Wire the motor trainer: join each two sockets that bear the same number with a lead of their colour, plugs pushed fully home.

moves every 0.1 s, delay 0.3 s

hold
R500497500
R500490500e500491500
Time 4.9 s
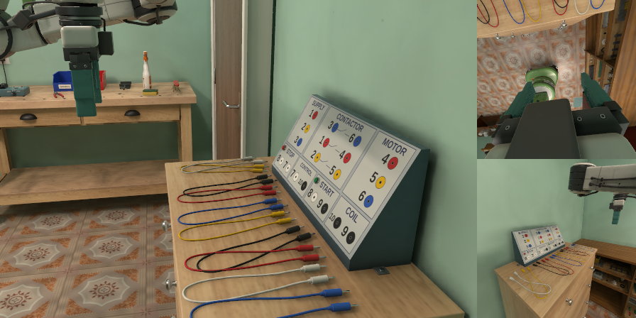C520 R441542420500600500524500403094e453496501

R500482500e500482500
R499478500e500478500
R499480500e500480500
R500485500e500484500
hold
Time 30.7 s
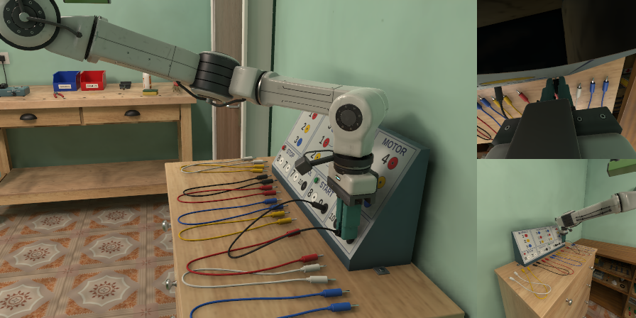C520 R555602421502600501522500402012e490536473

hold
hold
hold
hold
hold
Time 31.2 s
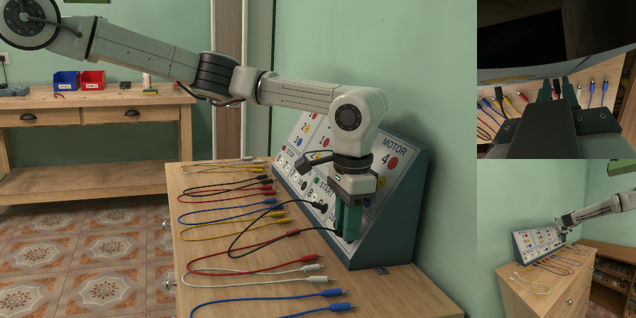C520 R555602421503600501522500402023e490536474

R483495496
R468491493500500499487e493502520
R475492495
hold
hold
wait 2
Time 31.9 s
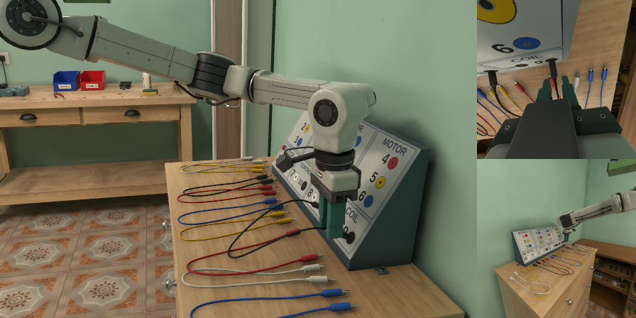C520 R546599419505600501522500402024e488537479

hold
R502501501
R506503501
R510505502
R514507503
R512506503
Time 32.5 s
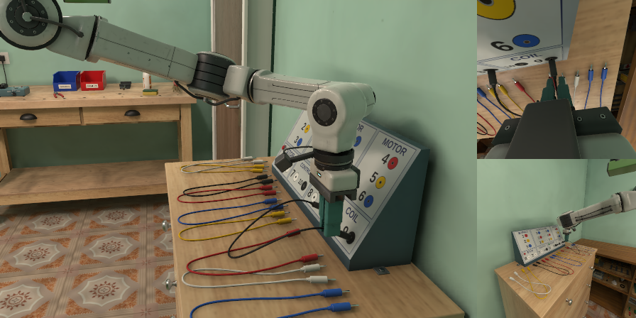C520 R547600419504600501522500402010e488537478

hold
hold
R502502503
R495498501500500497513
R494498499500501498500
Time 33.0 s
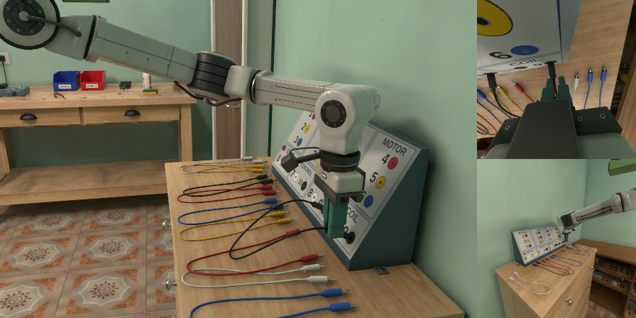C520 R548600418501600500522500402011e489537476

R496498499
R499499500
hold
hold
hold
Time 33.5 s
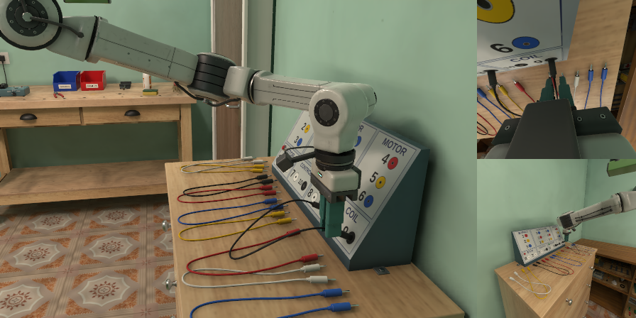C520 R546599419504600501522500402023e488537479

hold
R499488500
R498475502
R494467512500499498500e499484518
R490467523501498497496
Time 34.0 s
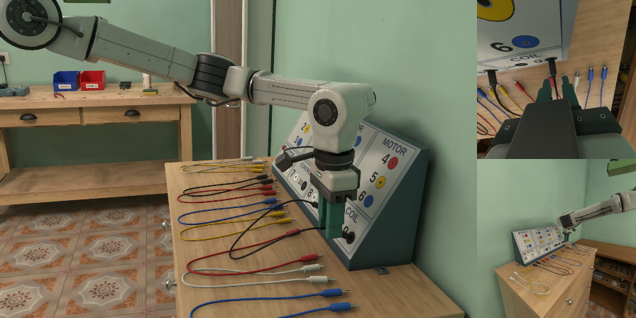C520 R546599419504600501521500402024e488537479

R485479537501498496500
R482495546501497495500
R481503551502496494500e469505547
R481504550502496493500e466503545
R481504550502496493500e463504542
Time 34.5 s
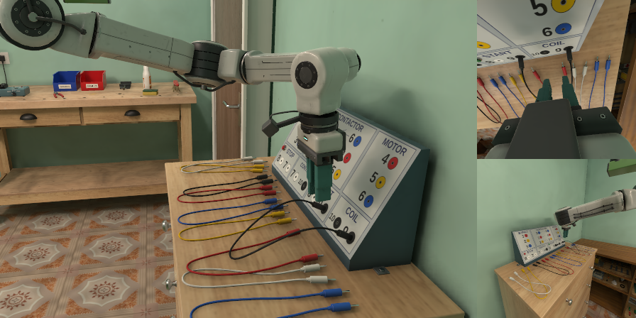C520 R541585431509600502524500403024e484532491

R481504551502496493500e460505539
R481504551503496493500e458504537
R481504551503496493500e456503534
R481503551503496493500e453502531
R481503551503495493500e451502528
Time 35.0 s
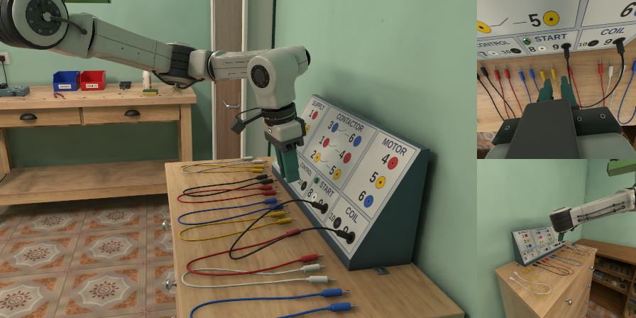C520 R529588461524597508532500405020e460535518

R481503551503495493500e450502524
R481503551503496493500e449501521
R481503551503496493500e448501517
R481504551503496494500e448500514
R481504551503497494500e449499510
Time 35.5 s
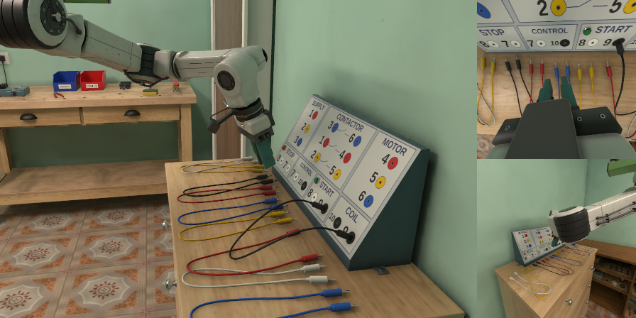C520 R519590489536592515540500408020e433536532

R484505550503497495500e455500506
R493510543502498496500e469502502
R503516534501498497500
R508515521
R509510509
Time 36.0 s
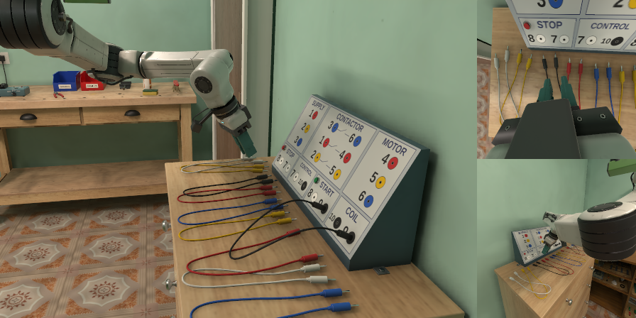C520 R510592513544587522545500410020e411536536

R507506503
R504503501
R502501500
hold
hold
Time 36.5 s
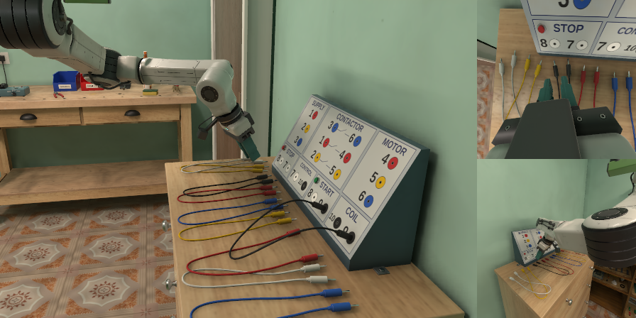C520 R513598521545586523546500411020e409539535

hold
R501509502
R503519504
R508527506500501501500
R513530507e513511494
R512526505e512508495
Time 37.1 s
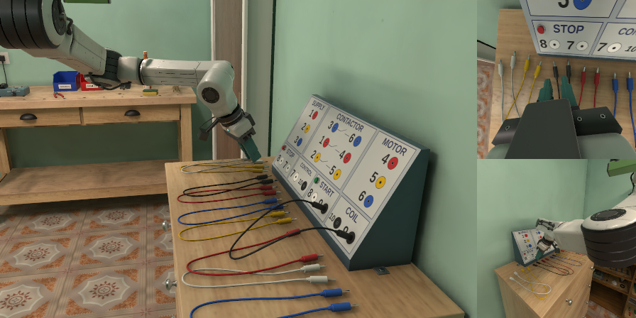C520 R514600521545586523546500411020e409540535

R508516503
R504508502
R502505501
R501502501
hold
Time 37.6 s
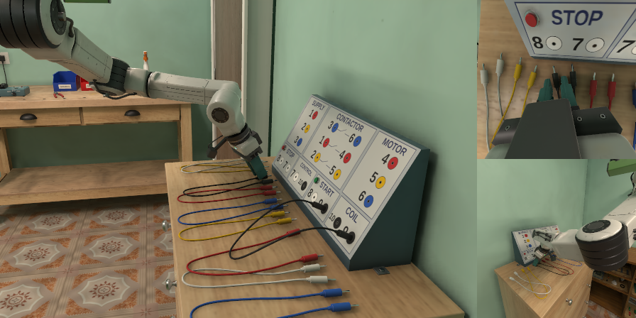C520 R519613525544587522545500411020e415545532

hold
R500499500500500500480
hold
hold
hold
hold
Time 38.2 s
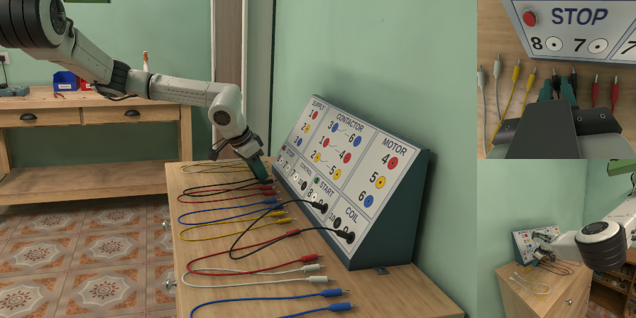C520 R520614525545587522545500411020e415546532

hold
hold
hold
R500489499500500501500
R500476497500501502500
R500461495498502503500
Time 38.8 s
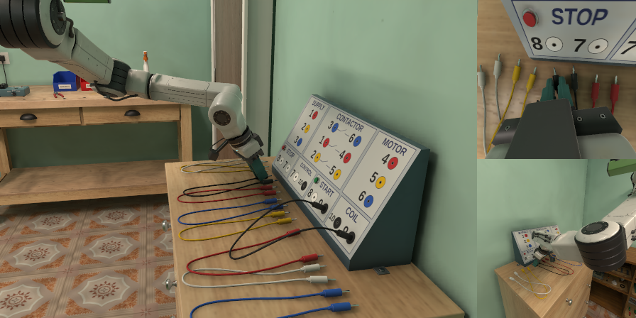C520 R520614525545587522545500411011e415546532

R500452494497503505500e508470511
R500447494497504507500e512464511
R501447493497504508500e514464509
R501448493496504508500e516465506
R501450489496505509500
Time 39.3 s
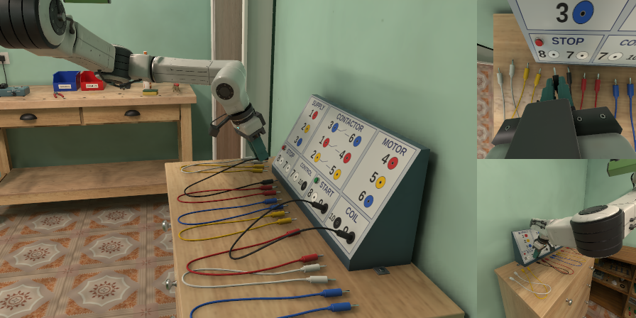C520 R520596523540590519542500409011e417537535

R504457479497505509500
R509469467497505509500e533491493
R512492459497505510500e540505487
R513513454497505510500e540510484
R513525454498505509500e540511481
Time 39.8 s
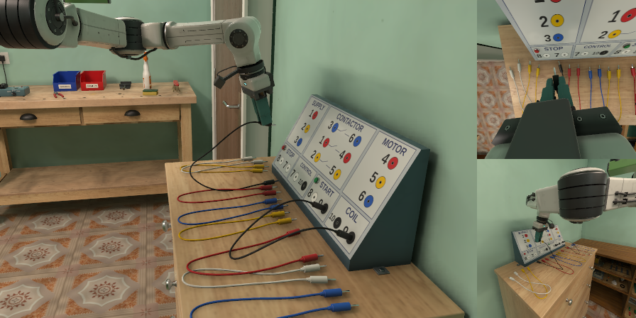C520 R521571515526596510534500406011e426519538

R512528456498504508500e536513480
R511531458498504507500e535513478
R511533461498504506500
R509536472499503505500
R506537484499501503500
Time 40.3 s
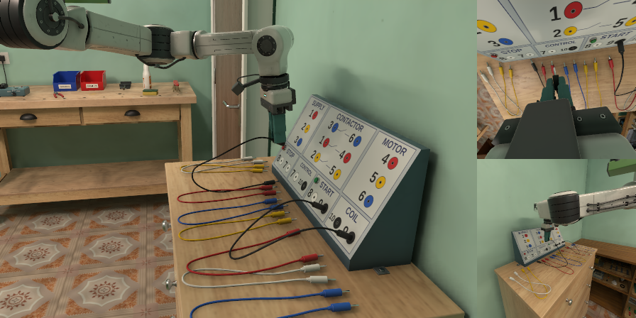C520 R528580491510599503525500403011e448524529

R506528494
R507516499500500500500
R506507501
R505503501
R503501501
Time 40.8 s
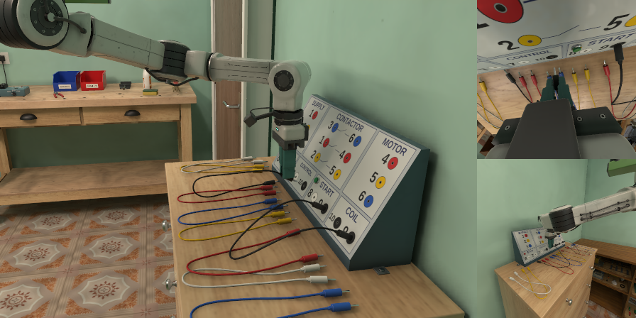C520 R533597481504600501522500402011e458533520

R502500500
hold
hold
hold
R502501501
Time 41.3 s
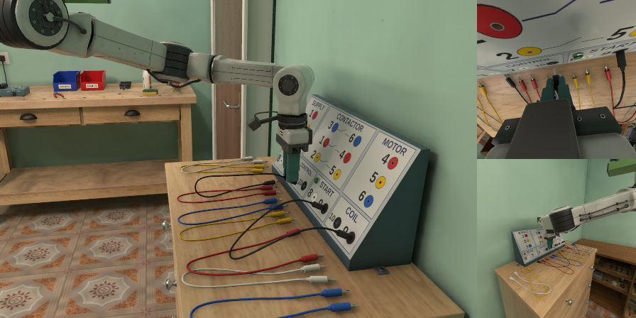C520 R535598481504600501522500402011e460534518

R505502502499501501500
R508504502
R511505502
R514507503
R516509502
R512506501
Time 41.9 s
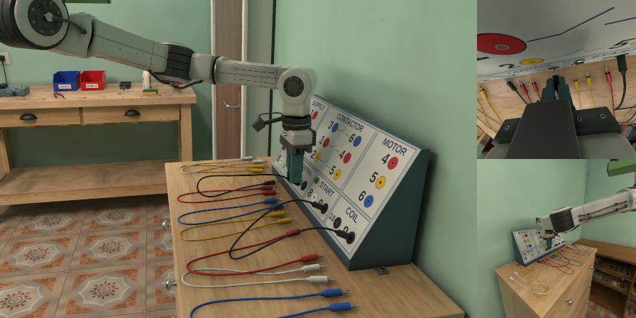C520 R537600482502600500521500402011e461534517

hold
hold
R504502500e498498503
R501500499500500496513
R500500499
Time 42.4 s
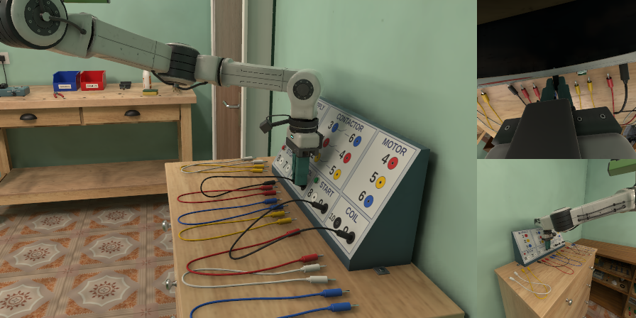C520 R540601483500600500521500402011e465535514

hold
R501500499500501499500
hold
hold
hold
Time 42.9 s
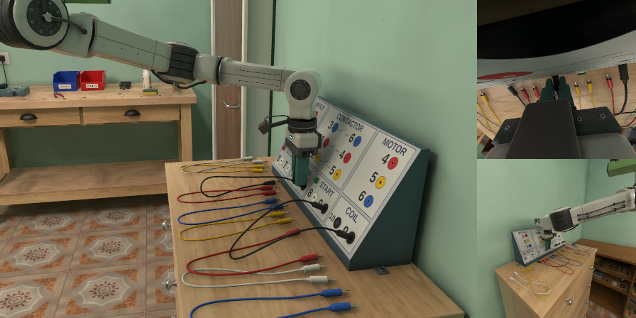C520 R541601483502600500521500402018e464534515

hold
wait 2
R499489500
R498477500500500499500
R492466504501499496500
R483463508502499493496
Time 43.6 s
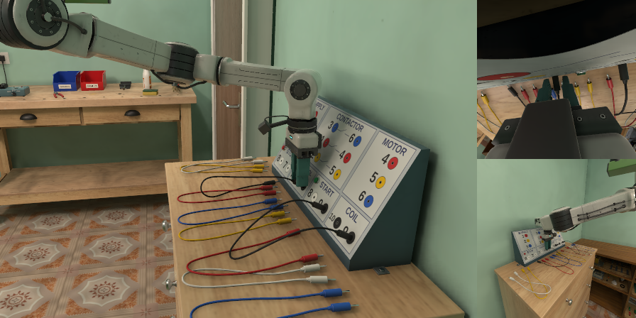C520 R541601483502600500521500402024e464533516

R472473514502499488500e461490531
R463486518503499485500
R460494520503499484500
R461495519503499484500
R460496520504498484500
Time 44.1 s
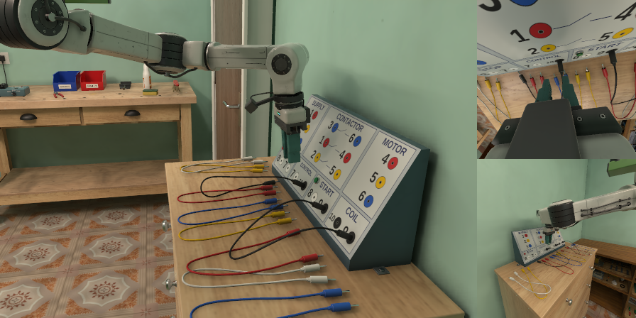C520 R534586486514599503522500402024e453528525

R461497520504498485500e434508513
R470504519503499489500e444508507
R483512517501500493500e460510501
R496513511501500497500
R504510505
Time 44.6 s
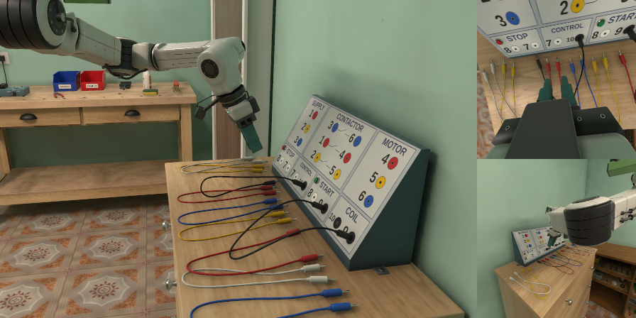C520 R512584497543590511525500403020e418533536

R507507501500500500500
R504504500
hold
R500500500
hold
